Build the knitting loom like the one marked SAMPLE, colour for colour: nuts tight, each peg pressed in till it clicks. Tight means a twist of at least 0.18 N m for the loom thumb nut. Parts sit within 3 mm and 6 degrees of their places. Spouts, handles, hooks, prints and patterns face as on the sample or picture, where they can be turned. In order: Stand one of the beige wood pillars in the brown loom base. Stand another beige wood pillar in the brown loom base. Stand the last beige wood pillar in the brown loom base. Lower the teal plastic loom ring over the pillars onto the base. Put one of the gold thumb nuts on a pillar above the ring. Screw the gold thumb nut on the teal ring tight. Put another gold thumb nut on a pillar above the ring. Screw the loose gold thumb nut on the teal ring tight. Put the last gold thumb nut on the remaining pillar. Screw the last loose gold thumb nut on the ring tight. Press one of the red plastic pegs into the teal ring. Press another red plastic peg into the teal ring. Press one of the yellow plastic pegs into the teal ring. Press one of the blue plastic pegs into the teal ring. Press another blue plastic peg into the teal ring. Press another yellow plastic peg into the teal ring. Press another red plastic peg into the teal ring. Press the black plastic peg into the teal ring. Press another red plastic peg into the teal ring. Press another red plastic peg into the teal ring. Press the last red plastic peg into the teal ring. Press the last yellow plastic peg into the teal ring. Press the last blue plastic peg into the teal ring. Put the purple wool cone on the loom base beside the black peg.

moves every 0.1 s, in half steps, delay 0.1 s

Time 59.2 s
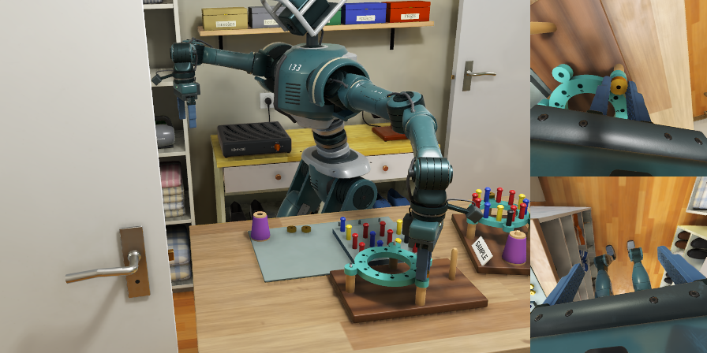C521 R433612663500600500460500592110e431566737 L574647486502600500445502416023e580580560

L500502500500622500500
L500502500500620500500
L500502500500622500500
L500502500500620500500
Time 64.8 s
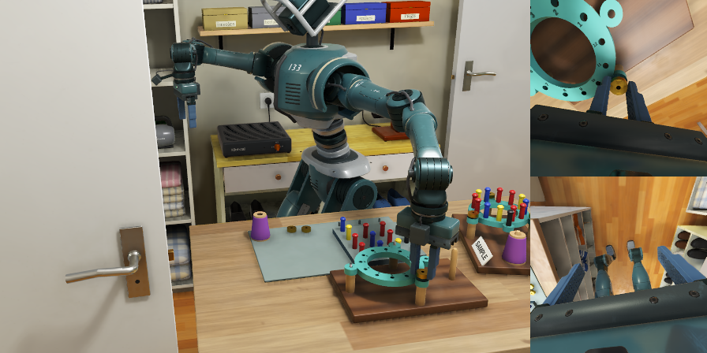C521 R433612663500600500460500592110e431566737 L575647486502600500577498436024e580579560

L500500500500502500500
L500500500500538500500
L500500500500582500500
L500500500500610500500
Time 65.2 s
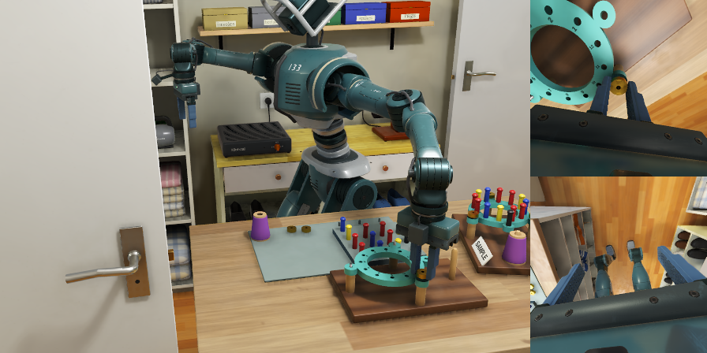C521 R433612663500600500460500592110e431566737 L575647486502600500564499423023e580579560

L500500500500616500500
L500500500500620500500
L500502500500618498500
L500502502500618498500
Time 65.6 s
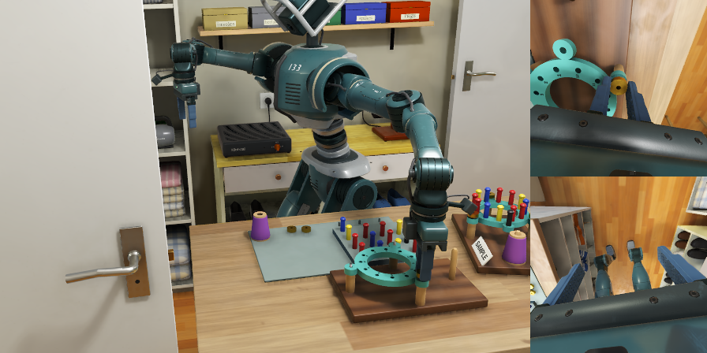C521 R433612663500600500460500592110e431566737 L575648486502600501486501401023e580579559

L500502502500618500500
L500502502500620500500
L500502502500618498500
L500502502500618500500
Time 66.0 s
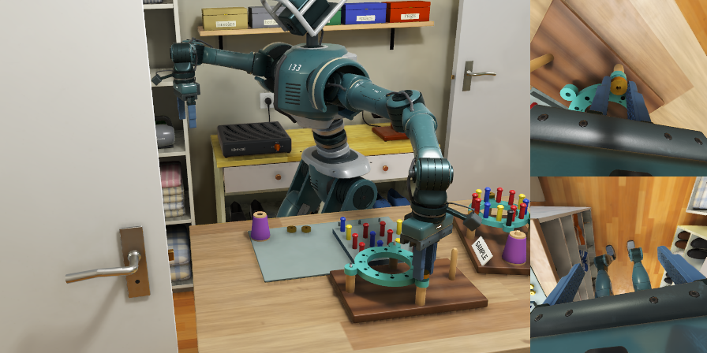C521 R433612663500600500460500592110e431566737 L575648486502600500417502444023e580579559

L500502502500618500500
L500502502500618498500
L500502502500618500500
L500502502500618500500
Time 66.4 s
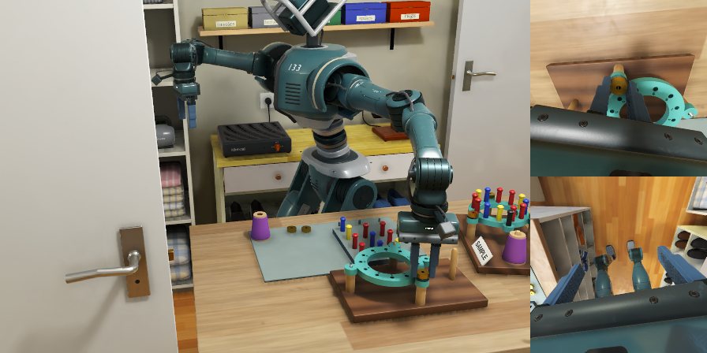C521 R433612663500600500460500592110e431566737 L575648486502600500403502525023e580579560

L502502502500618498500
L502502502500618498500
L502502502500618498500
L502502502500620498500
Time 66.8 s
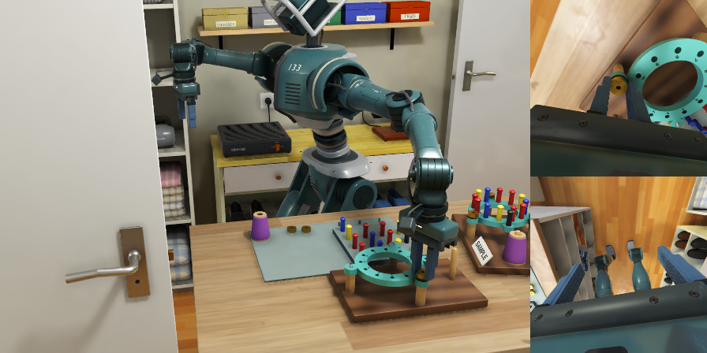C521 R433612663500600500460500592110e431566737 L575648486502600500454500589023e580579560

L502502502500618498500
L502502502500616498500
L502502500500618498500
L502502500500618498500
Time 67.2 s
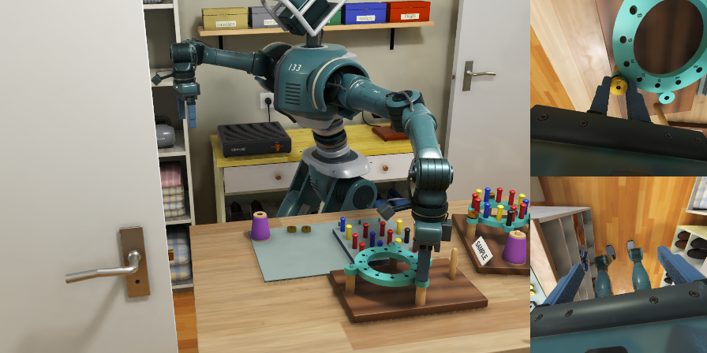C521 R433612663500600500460500592110e431566737 L575648486502600501535499594023e580580559

L502502500500620498500
L502502500500618500500
L502502500500614500500
L502502500498578500500
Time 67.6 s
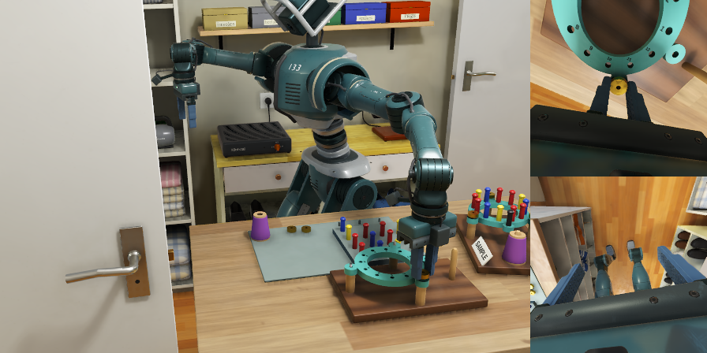C521 R433612663500600500460500592110e431566737 L575648486502600501594498535023e579580559

L500502500498534500500
hold
hold
L500500500
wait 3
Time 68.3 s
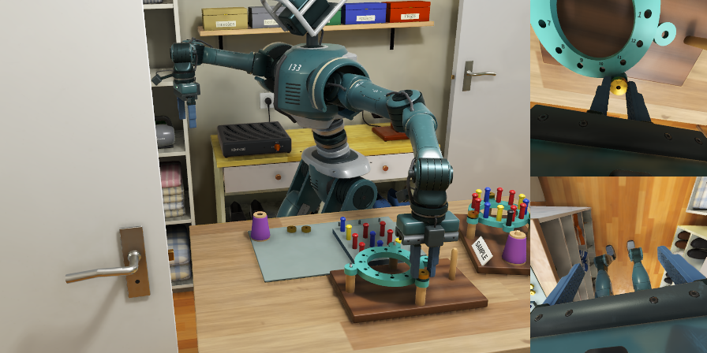C521 R433612663500600500460500592110e431566737 L575648486502600501599498510023e580579560

L500500500500500500500
hold
hold
hold
L500500500500500500510
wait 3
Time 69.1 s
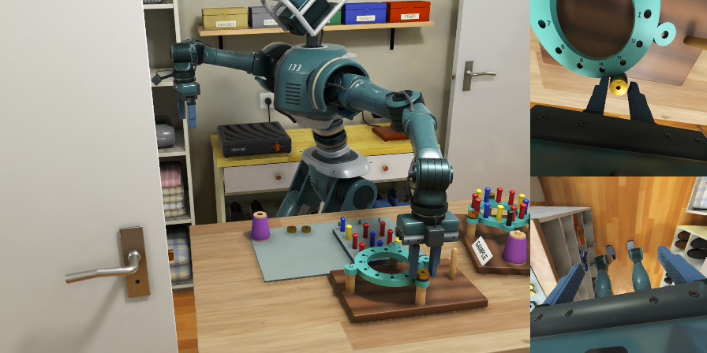C521 R433612663500600500460500592110e431566737 L575648486502600501599498510033e580579560

L500500500500494500500
L500500500500458500500
L500500500500414500500
L500500500500388500500
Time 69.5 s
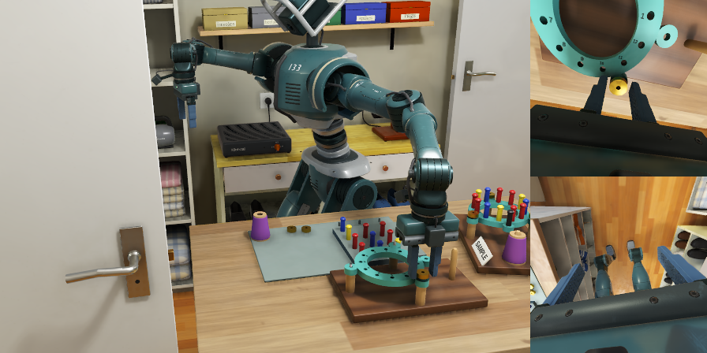C521 R433612663500600500460500592110e431566737 L575648486502600501598498521033e580579560

L500500500500382500500
L500500500500382500500
L502500500500382500500
L502498500500380500500
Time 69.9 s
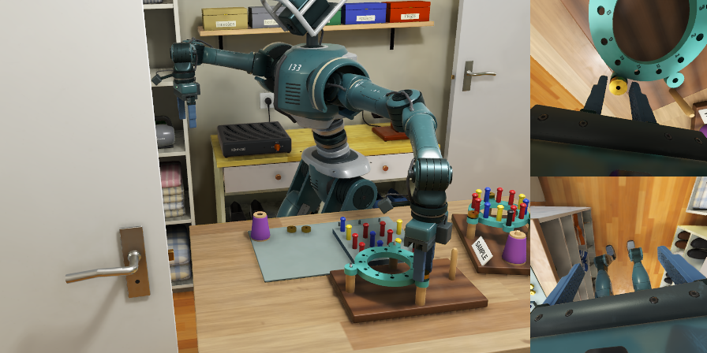C521 R433612663500600500460500592110e431566737 L575648486502600500551498586033e580579560

L500498500500382500500
L500500500500382500500
L500500500500382500500
L500500500500382500500
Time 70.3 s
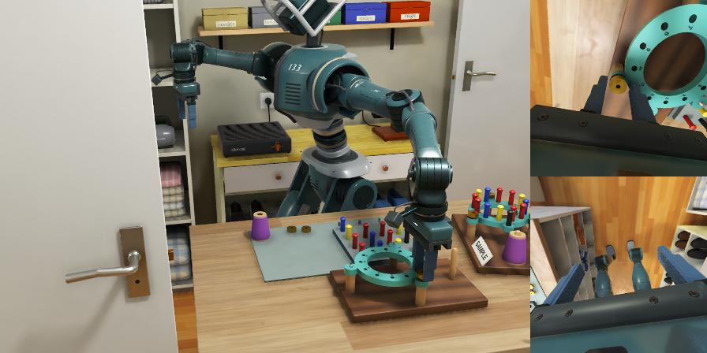C521 R433612663500600500460500592110e431566737 L575647486503600501470500595033e580579559

L500500500500384500500
L500500500500380500500
L500500500500380500500
L500500500500382500500
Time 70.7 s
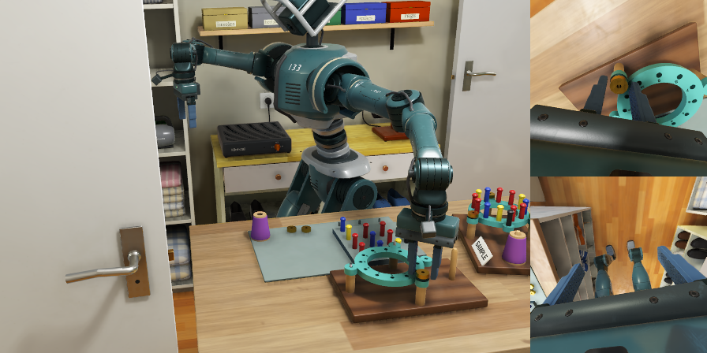C521 R433612663500600500460500592110e431566737 L575647486502600501409502540033e580579559

L500500500500384500500
L500500500500380500500
L498500500500382500500
L498500498500382500500
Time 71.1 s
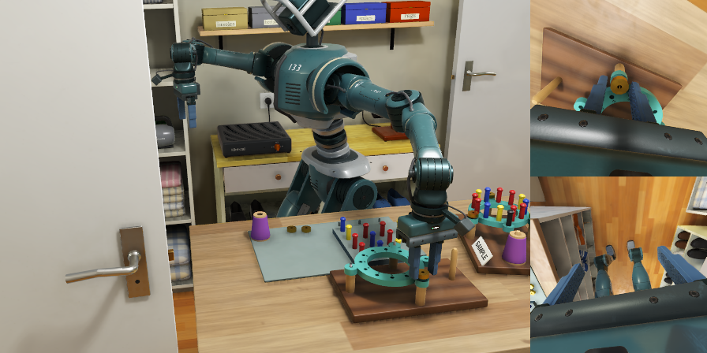C521 R433612663500600500460500592110e431566737 L575648486502600501409503458033e579579559

L500500500500382500500
L502502500500380500500
L502500500500382500500
L498500500500382500500
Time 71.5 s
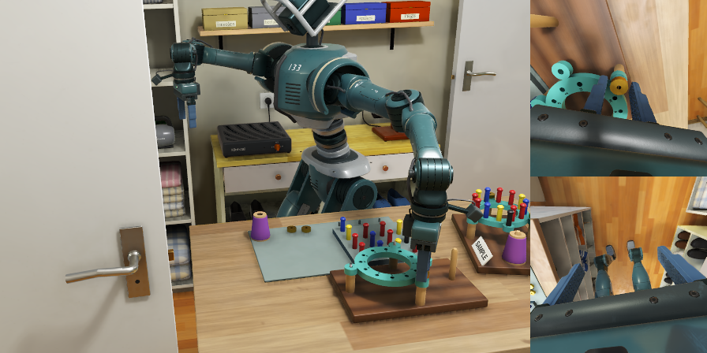C521 R433612663500600500460500592110e431566737 L575648486502600501471501404033e579579559

L498500500500382500500
L500500500500382500500
L502500500500386500500
L500500500500424500500
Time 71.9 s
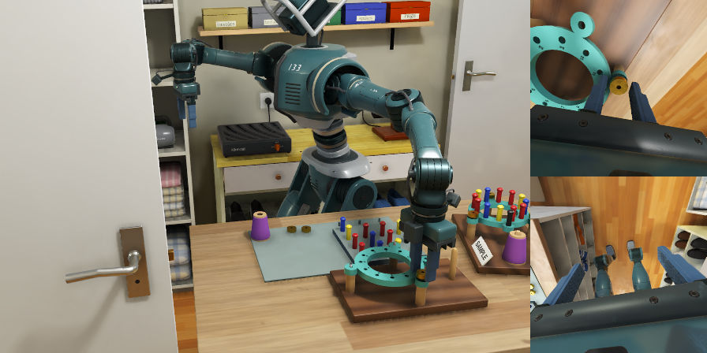C521 R433612663500600500460500592110e431566737 L575648486502600501552499415033e579579559

L500500500500468500466
hold
hold
hold
